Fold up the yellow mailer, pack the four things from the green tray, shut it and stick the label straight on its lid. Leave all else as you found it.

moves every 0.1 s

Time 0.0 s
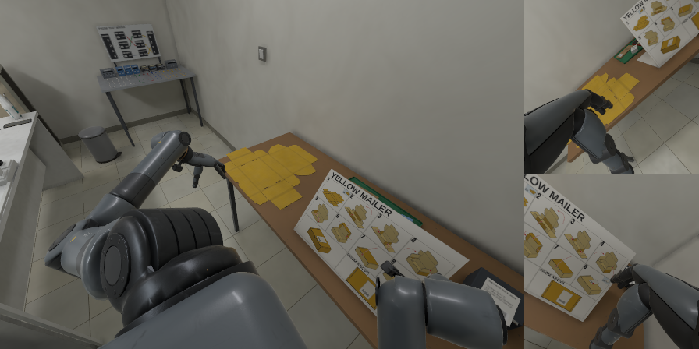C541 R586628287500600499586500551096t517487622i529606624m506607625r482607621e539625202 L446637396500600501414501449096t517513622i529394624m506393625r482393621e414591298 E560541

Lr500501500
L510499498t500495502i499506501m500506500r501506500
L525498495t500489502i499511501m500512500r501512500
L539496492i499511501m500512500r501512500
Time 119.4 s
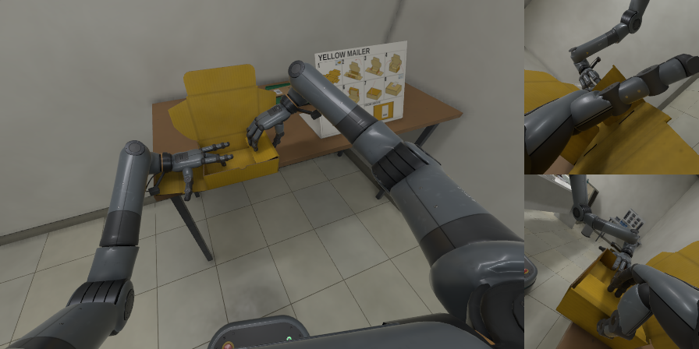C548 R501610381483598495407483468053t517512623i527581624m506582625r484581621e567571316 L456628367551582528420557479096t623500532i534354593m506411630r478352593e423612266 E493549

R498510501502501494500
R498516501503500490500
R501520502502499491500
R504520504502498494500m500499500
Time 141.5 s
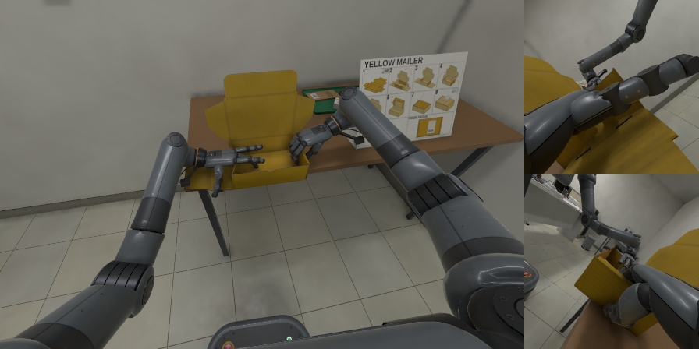C548 R532622377468594491409467475004t517538622i525560623m506557624r486559619e586581306 L482629366553584512417555488096t623500532i533358596m506401630r477350589e432610274 E493549

hold
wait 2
R502513502
R502515502 L497518500
R502518502i499485495r500498500
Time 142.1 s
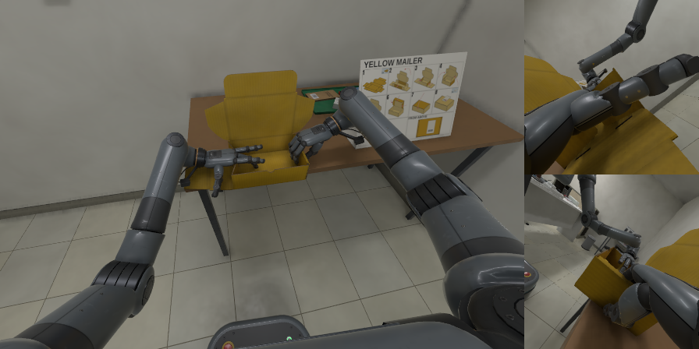C548 R532622377468594492409467475004t517538622i525561623m506558624r486559619e585581307 L482629366553584512417555488096t623500532i533358596m506401630r477349589e432610274 E493549

R502520502
R502521502
hold
R502522502 L498519501
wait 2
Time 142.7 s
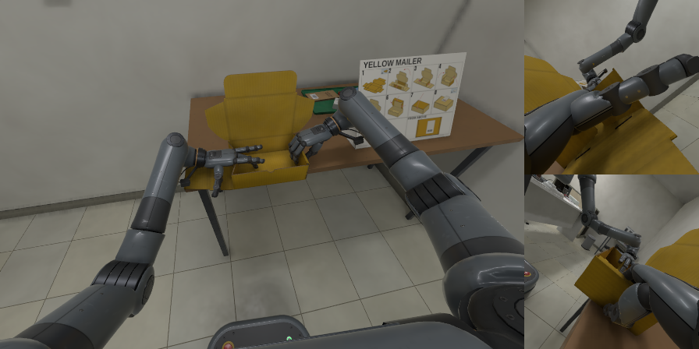C548 R532622378468595492409467475004t517539622i525561622m506558624r486558620e585581307 L482629367553584512417555488096t623500532i533358596m506401630r477349589e432610275 E493549

R502523502
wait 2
Rt502517493i499492498m500495498
Rt500499500i500499500m500499500r500499500
Ri500501500m500501500r500501500
Rt500499500i500501500m500502500r500502500
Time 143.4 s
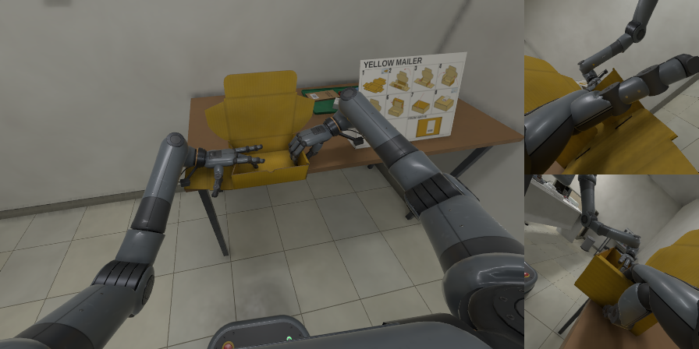C548 R531622378466594492410465475009t518537622i525565623m506559625r486559620e584581307 L482629366553584512417555488096t623500532i533358596m506401630r477349588e432610275 E493549

Rt499499500r500503500
hold
Rt499496501i500503501r500502501
Rt499501501i500500501m500497499
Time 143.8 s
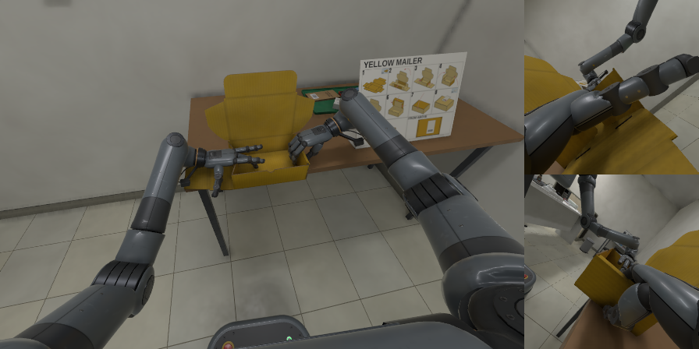C548 R531623378465593491410464475013t518536621i526570624m506561625r486562621e584581307 L482629366553584512417555488096t623500532i533358596m506401630r477349588e432610275 E493549

Rt500507499i500495500m500495498r500499500
Rt501515495i499488497m500493497r500497499
Rt501518493i499485496m500492496
Rt501516494i499487497m500493497
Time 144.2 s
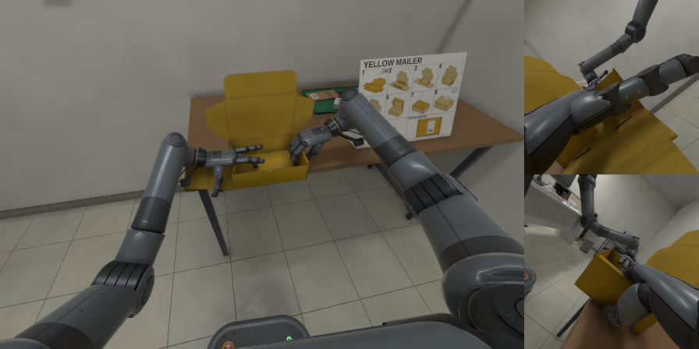C548 R532623378465593491410464475009t518538621i525567623m506558624r486560620e584581307 L482629366553584512417555488096t623500532i533358596m506401630r477349588e432610275 E493549

Rt501515495i499490499m500495498r500499500
Rt512482501i500501500m500496501r500497501
Rt511469503m500493500
Rt511468504m500492500
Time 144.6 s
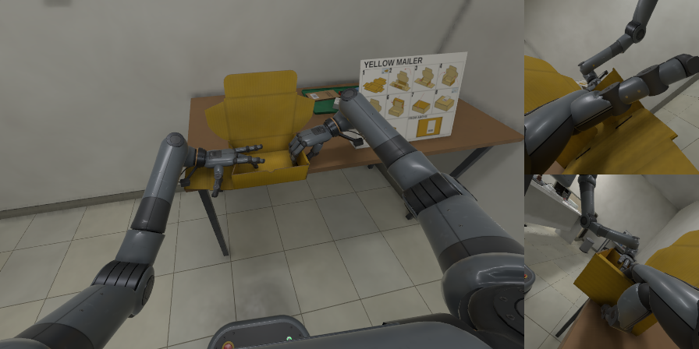C548 R531623378464593491411463475011t523534620i526569623m506555625r486557621e584581307 L482629366553584512417555488096t623500532i533358596m506401630r477349588e432610274 E493549

Rt511464503
R505521499t512463502m500495499
R505521499497500500500t512462501m500498497 L498519501
Rt512463501m500503498
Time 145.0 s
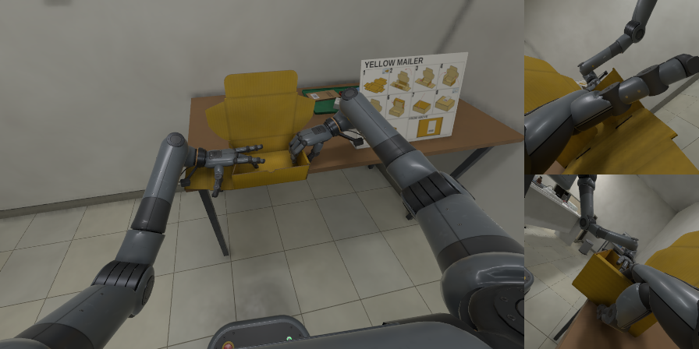C548 R531622378463592490411461475014t529530621i526568623m506554625r487557621e583581308 L482629366553584512417555488096t623500532i533358596m506401630r477349588e432610274 E493549

Rt513465500m500507499
R506522498t514465500m500508499 L498519500
Rt514465500
Rt514466499m500499500r500498499
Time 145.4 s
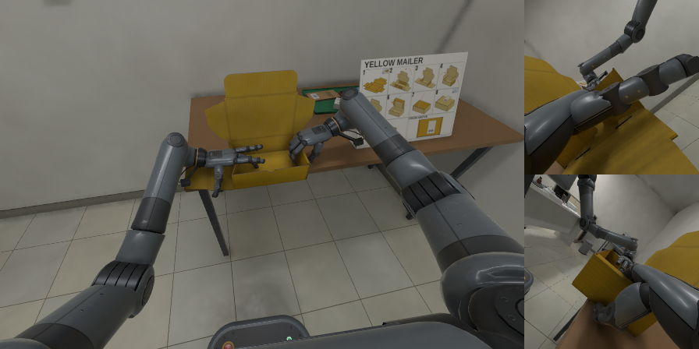C548 R531622378462592490411461474020t535529620i526568623m506562624r486558621e583581308 L482629366553584512417555488096t623500532i533358596m506401630r477349588e432610274 E493549

Rt515466499m500496501r500497499
Rt515466499m500495501r500496498
R505518498497501501500t515466498r500495498
R505512498496501503500t516467497m500496499r500495498
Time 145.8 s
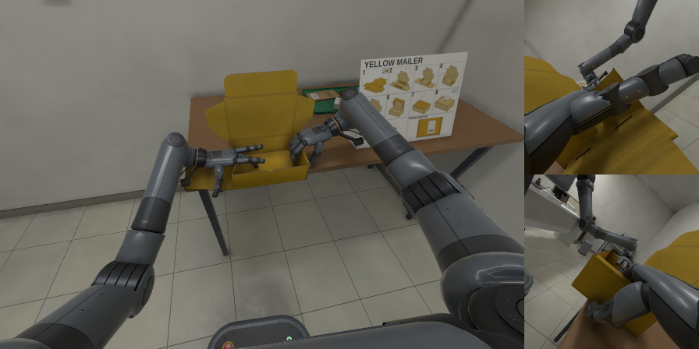C548 R531622378462592489412460476022t546524619i526568623m506558625r487556620e583581308 L482629366554584512417555488096t623500532i533358596m506401630r477349588e432610274 E493549

R506507499496500505500t516467496m500495499
R505503501497500505500t517469494m500498500r500497499
R504502502498501504500t517473490r500499500 L497519500
R504501502499501503500t516481487m500500499r500500501
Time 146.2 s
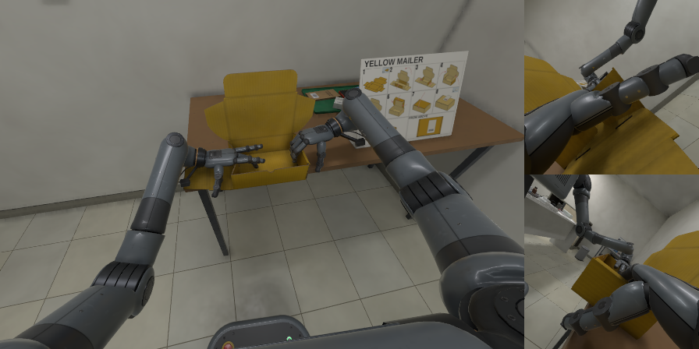C548 R531621376457589485414454477056t568490612i526569623m506556625r487556621e582581307 L482629366554584512417555488096t623500532i533358596m506402630r477349588e432610273 E493549

R504502502t515492489m500501499r500501501
Rt515505492m500500498 L497518500
Rt515511494
Rt514512493m500497498r500498499
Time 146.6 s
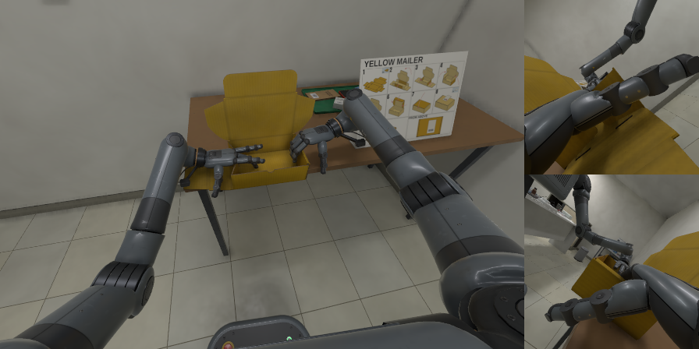C548 R531621376456589485414454477056t587491601i526569623m506558624r486558622e582581307 L482629366553584512417555489096t623500532i533358596m506402630r477349588e432610273 E493549

R503503503500500500500t509500492i499493501m500493499r500495498
Rt505496494m500491499r501493497
Rm500492500r501492497
Rm500492499r501493497
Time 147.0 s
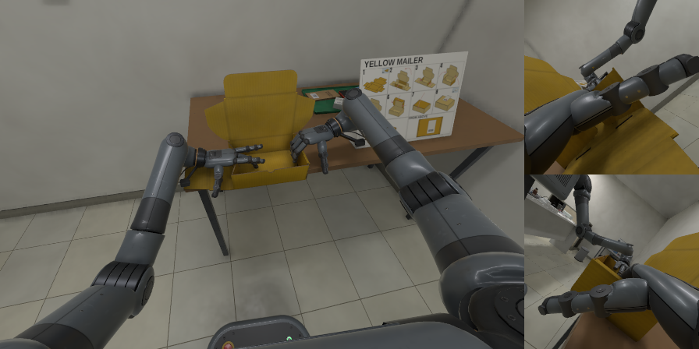C548 R531621376456589485415454476053t594490594i525565624m506553625r487553620e582581307 L482629366553584512417555489096t623500532i533358596m506401630r477349587e432610274 E493549

R505504503m500496499r500497499
Rm500499498r500499500
Rm500504499r500503501
Rm500508500r500505502
R506504503m500508500r499507502
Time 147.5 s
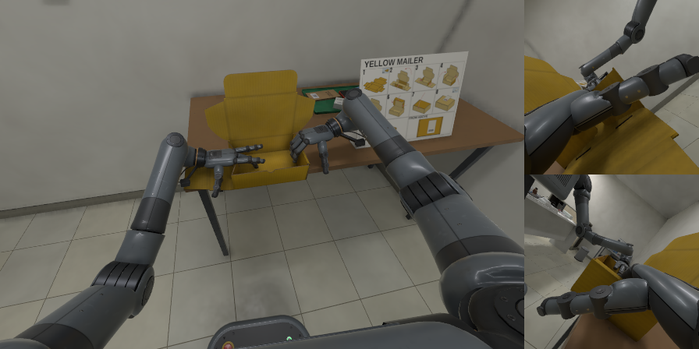C548 R531621376456589486414454476056t594489593i525565624m506558625r487557622e582581307 L482629366553584512417555489096t623500532i533358596m506401630r477349587e432610274 E493549

Rm500506499r500505502
Rm500499498r500501500
Rm500494498r500495498
hold
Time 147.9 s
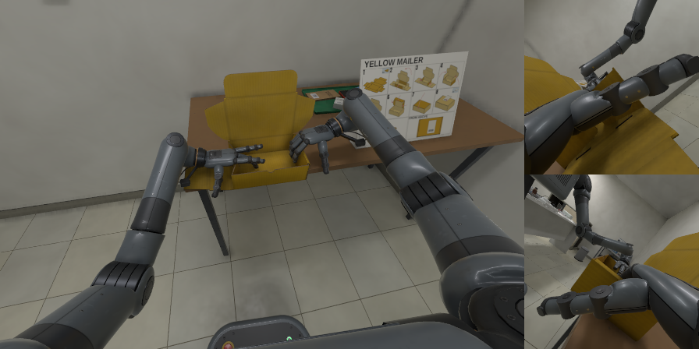C548 R531620376456589486414454477057t594489593i525565624m506560624r486559622e582581307 L482629366553584512417555489096t623500532i533358596m506401630r477348587e432610274 E493549

R505504503500502498500m500495499
R506503503502504493500m500498499r500498499
R506502503503504490500i500496499m500499500r500499500
R506502504503503489500
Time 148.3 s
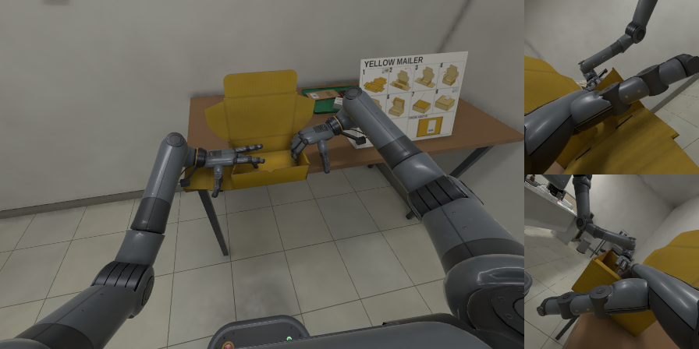C548 R532620377465593491409464479056t594489593i525564624m506559625r486559622e586581305 L482629366553584512417555489096t623500532i533358596m506401630r477348587e432610274 E493549

R506502504503501490500m500498499r500498499
R506502504502500492500i500498500m500496498r500496498
R506502504501501494500i500499500
R506503504
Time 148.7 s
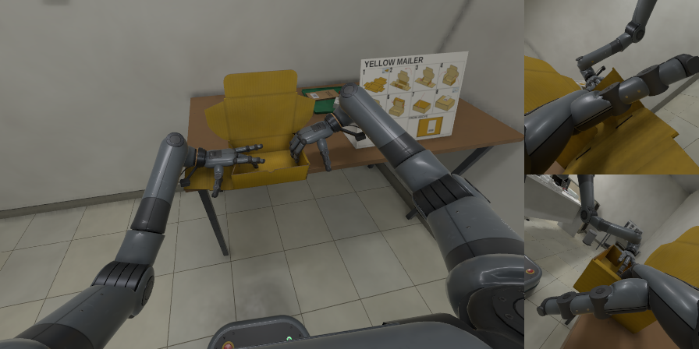C548 R533620377475596493406474478057t594489593i525564624m506562625r486561623e588580305 L482629366553584512417555489096t623500532i533358596m506401630r477348587e432610274 E493549

R506505504
R506507504
R507508504
R508510504
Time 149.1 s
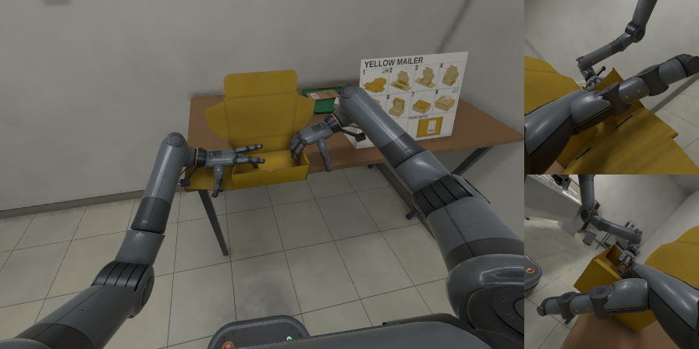C548 R533620377474596494406473478058t594489593i525565624m506562625r486562622e588580305 L482629366553584512417555489096t623500532i533358596m506401630r477348587e432610274 E493549

R508511504
R508512504
R508512504499501498500
hold
hold
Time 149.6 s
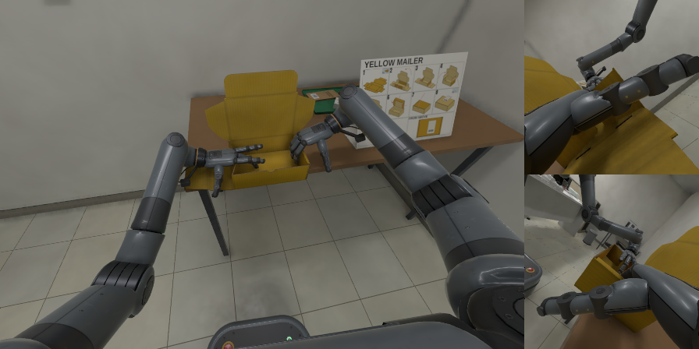C548 R533621377474596494406473477058t594489593i525565624m506562625r486562622e587580305 L482629366553584512417555488096t623500532i533358596m506401630r477348587e432610274 E493549

R508512504
R508515504
R509517504
R509517503
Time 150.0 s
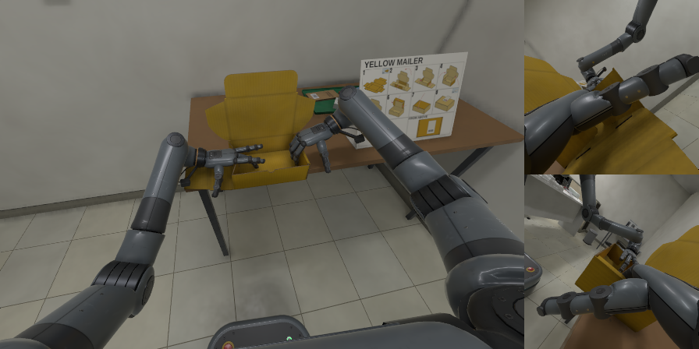C548 R533622377474596494406474477058t594489593i525565624m506562625r486561622e587581305 L482629366553584512417555488096t623500532i533358596m506401630r477348587e432610274 E493549

R509517503
R509518504
R510518504
R510518503
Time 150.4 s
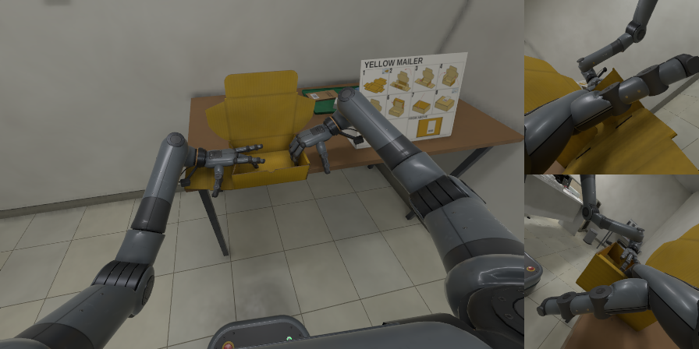C548 R533623378475597494406474477058t594489593i525565624m506561625r486560622e587581306 L482629366553584512417555488096t623500532i533358596m506401630r477348587e432610274 E493549

hold
hold
R507510503498502498500m500496499r500496499 L498511501e494501496
R505502503499503497500i500499500m500499500r500499500 L498503500e488500497
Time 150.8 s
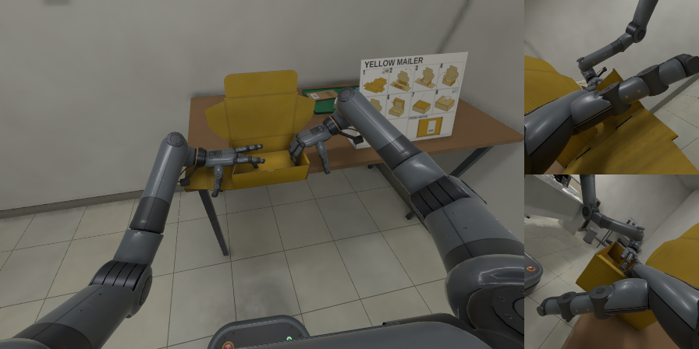C548 R533623377476597494406475478057t594489593i525564624m506561625r486561622e587581305 L482629365553584511417554488096t623500532i533358596m506401630r477348587e431610274 E493549

R503491502499503496500i500501500m500501500r500501500 L498492500e490499497
R500479501499504496500i500503500m500501500r500501500 L498481499i500501502m500500499r501507509
R496468500500505497500t497499502i500504500m500503499r500503500 L497469497i500502503r501508511
R495465499501506496500t467495520i501515501m500514500r499509499 L496464496i500500501m500495497r501504506
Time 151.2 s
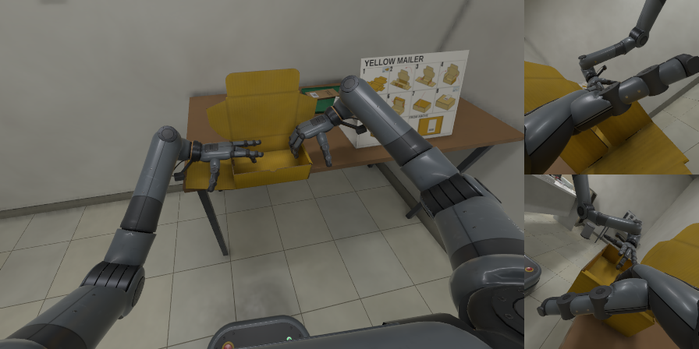C548 R532613376481598495403480484060t592489595i525567624m506563624r486563622e590578303 L480619364554584511417555487096t623500532i533359598m506402629r478357599e427609272 E493549

R497472499501504497500t448495526i502520501m500518500r499513499 L498470497i500499499m500495497r500498497
R498487500t448497522i502523500m500522500r498517499 L499486499m500495497
Rt461502511i502516500m500519500r498520500 Lm500498497r500498497
R500501500t473503504m500515500r498517501 Lm500500498r500498497
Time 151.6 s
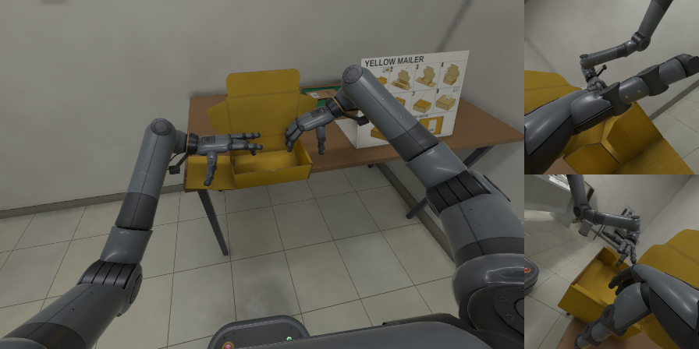C548 R531608376483598496402482487089t534485621i528592625m506588625r484583621e592576303 L480613363554583511418555487096t623500532i533357597m506398626r478356597e426608273 E493549

R501501500r499514500 Lr500497496
R501501500500501500500t488501501
Rt493502501
Rt495503501 Lr500498498
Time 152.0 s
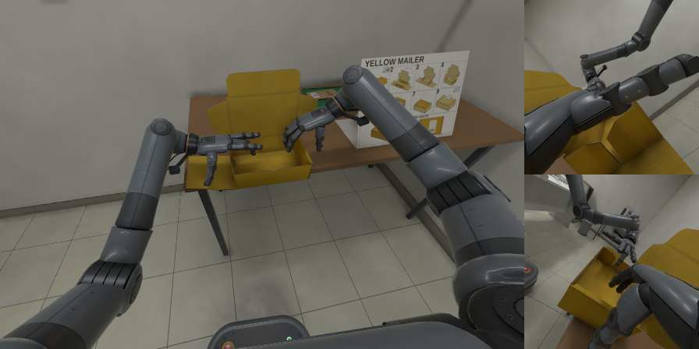C548 R532608376483598496402482488090t518487622i528594625m506594625r483593621e592576303 L480613363554583511418555487096t623500532i533357596m506398625r478354595e426608273 E493549

R500500500t498504502 L500500500
Rt499504501
R499498499t500505501 L500498499r500501502
R498491498t500505501 L500491498501500500500r500502502
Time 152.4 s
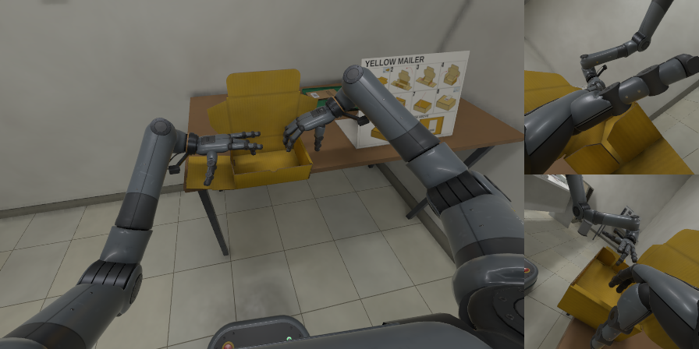C548 R531607376483598496402482488085t517493624i528594625m506594625r483594621e592576303 L480613363554583511418555487096t623500532i533357596m506398625r478354595e426608273 E493549

R496484497501501500500t500505501 L500484498501500499500
R496482497t499504500 L500482497501500499500r500498498
R496485497501501500500t499504500 L500484497501500499500r500496494
Rt500504500 L500491499
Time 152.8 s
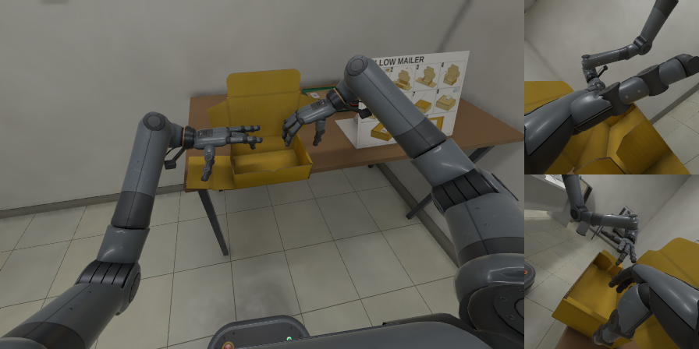C548 R530600375483598498402483489079t517498624i528594625m506594625r483594621e593575303 L480606362555582512419557488096t623500532i533357596m506398625r478355597e425608273 E493549

R499498500 Lr500497497
hold
hold
Lr500502502
hold
